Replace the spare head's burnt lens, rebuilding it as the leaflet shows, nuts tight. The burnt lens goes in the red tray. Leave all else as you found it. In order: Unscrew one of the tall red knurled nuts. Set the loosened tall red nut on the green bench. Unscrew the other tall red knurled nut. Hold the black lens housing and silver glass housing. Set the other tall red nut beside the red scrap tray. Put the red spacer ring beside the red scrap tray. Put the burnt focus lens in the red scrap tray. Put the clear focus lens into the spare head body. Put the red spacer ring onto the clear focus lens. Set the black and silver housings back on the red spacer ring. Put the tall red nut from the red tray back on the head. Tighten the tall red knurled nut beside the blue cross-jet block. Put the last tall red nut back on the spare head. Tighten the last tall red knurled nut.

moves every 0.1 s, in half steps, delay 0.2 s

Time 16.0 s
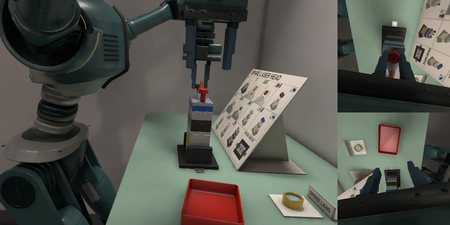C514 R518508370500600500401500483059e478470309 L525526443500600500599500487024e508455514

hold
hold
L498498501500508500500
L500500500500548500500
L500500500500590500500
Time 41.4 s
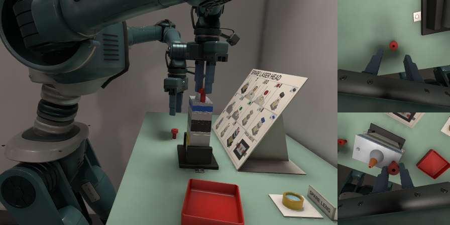C514 R524526420500600500568500427024e513473346 L509554475501600500450501413048e496477545

R502506504499384498500 L500502500502608499500
R502506504500384500500e504512503 L501502502502602499500e501498497
R502506504500384500500 L501500502500566500500
R500506504500382500500
R500506504500382500500
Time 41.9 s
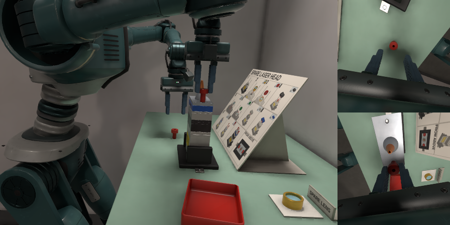C514 R525526420500600500598500520024e514477346 L509554475501600500401501490048e496477545

R500506504500382500500
R499506503500384500500
R499506503500384500500e502508504
R499506503498384501500
R499506503498382501500
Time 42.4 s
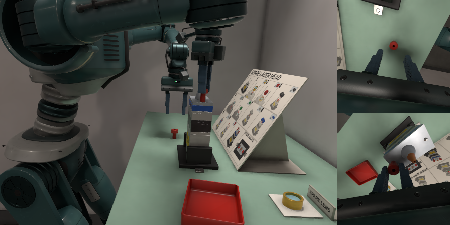C514 R525526420500600500534500594024e515481347 L509554475500600500400500501048e496476545

R499506503498384501500
R498506501500384500500
R498506501498384501500
R498506501497390499500
R500506500499428498500
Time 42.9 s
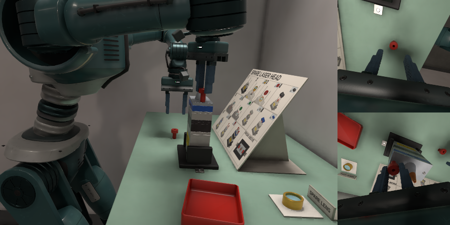C514 R525526420500600500437500577024e515483347 L509554475500600500400500501048e496476545

R500506500500470500500
hold
hold
R500506500498500501514 L504500498496500500536
R500506500500508500510 L505498497491500500500
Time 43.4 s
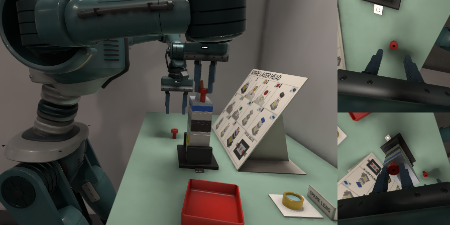C514 R525526420500600500407500536024e516485347 L509554475500600500400500501048e496476545

R500502500500546500500e498490496 L509494495482500501500
R500500500500588500500 L510490493475500500500
R500500500500612500500 L511488492468500499500
R501500502502616499500 L515486490464500501500
R500500500502616499500 L515484490463500499500
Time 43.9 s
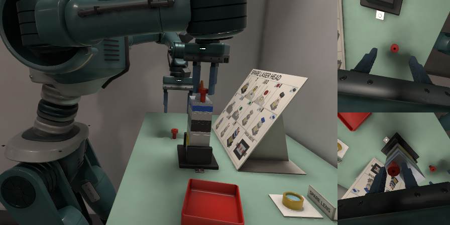C514 R525527420500600500422500563034e516484347 L510553474500599488400500501076e491479550

R500500500503618501500 L515484490463500499500
R500500500501618502500e497484499 L515484490463500499500
R500500500500616500500 L517484489462500500500
R500500500500616500500 L517484489462500500500
R500498500502616499500 L515484490463500499500
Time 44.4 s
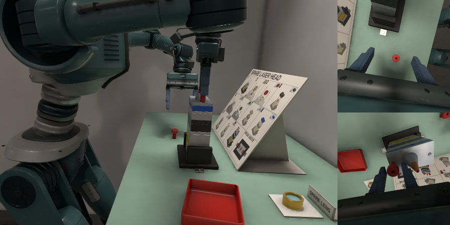C514 R525527420500600500516500599034e515481347 L514549471500590457400500501084e478485559

R500500500502618499500 L516484487463502499500
R500500500502618499500 L517484484463500499500
R500500500503618501500 L517484482462500500500
R500500500503616501500e496480500 L516486480462500500500
R500500500500616500500 L516486475463500499500
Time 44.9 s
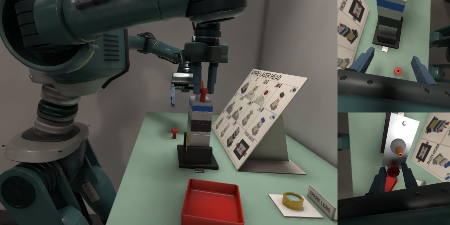C514 R525527420500600500593500536034e515478347 L518544467500571429400500501084e471490562

R500500500500616500500 L517488468463500499500
R500500500502618499500 L519494456466500500500e531524486
R501500497502616499500 L519500447470500500500e541526480
R502500499501618502500 L515502451479500500500
R500502500501616502500 L507502467488500499500
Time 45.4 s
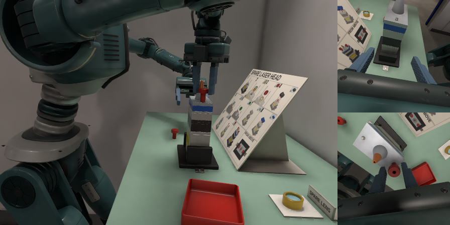C514 R525527420500600500578500438034e514474346 L523541460499544410400500501084e473496561

R498498501502616499500 L502500483
R498500501502616499500e494476501
R500500500500616500500
R502500499500618500500
R500500500502618499500
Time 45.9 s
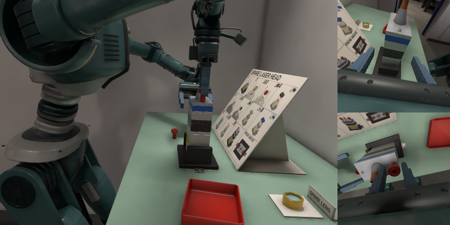C514 R525527420500600500486500401034e512470346 L525541452499535406400500501084e479500558

R500500500502610499500
R500498500501570502500
R503498501501528502500
hold
hold
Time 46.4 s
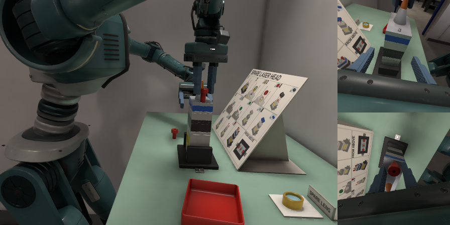C514 R525527420500600500412500452034e511465347 L524542452499535406400500501084e479500558

R499500498500500500481
hold
hold
hold
R504500503499492498500
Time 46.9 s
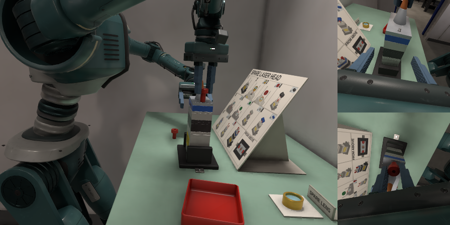C514 R524527420500600500411500454025e511465347 L524541452499535406400500501084e479500558

R504500503499452498500
R504500503500410500500
R504500503500388500500
R504500503500382500500e504514498
R504500503499382498500
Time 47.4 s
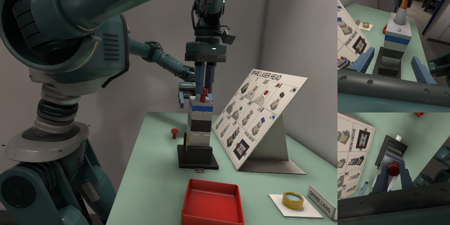C514 R524527420500600500429500429024e512467347 L524541452499535406400500501084e479500558

R504500503499382498500
R504500503499382498500
R504500503499382498500
R504500503497382499500
R504500503497380499500
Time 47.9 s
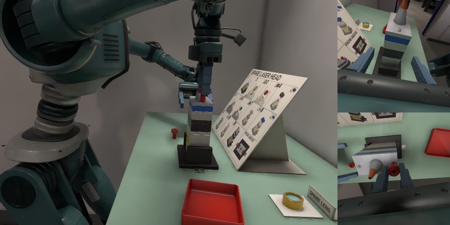C514 R525527420500600500526500403024e513471346 L524541452499535406400500501084e479500558

R504500503499380498500
R504500503499382498500e503510501
R504500503499382498500
R504500503499382498500
R504500503499380498500
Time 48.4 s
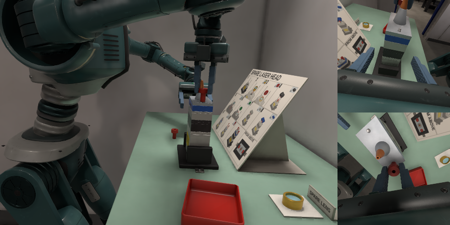C514 R525527420499600500597500474024e514476346 L524541452499535406400500501084e479500558

R504500503499382498500
R504500503500382500500
R504500503500382500500e502510499
R504500503500382500500
R504500503499382498500
